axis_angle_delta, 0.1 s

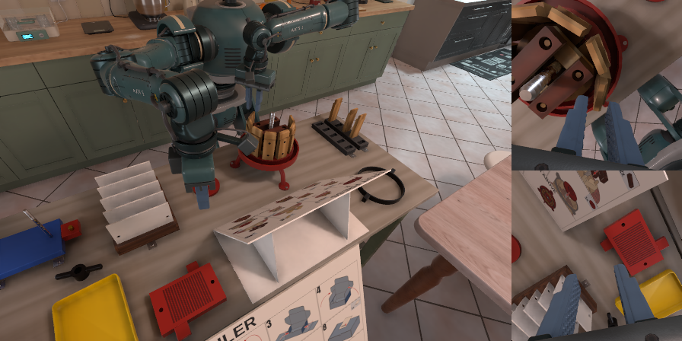R 550 -429 287, 0 0 -100, 89 -45 0, 36. L 293 -99 239, 0 0 -100, -88 -47 0, 20. Base. Camera 845 -563 677, -52 47 -71, 62 78 6

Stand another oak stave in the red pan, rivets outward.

right position: 0.0 0.0 0.0
left position: 0.1 3.1 1.5; rotation: -0.04 0.08 -1.00 2.5
base: 0.0 0.0 0.0
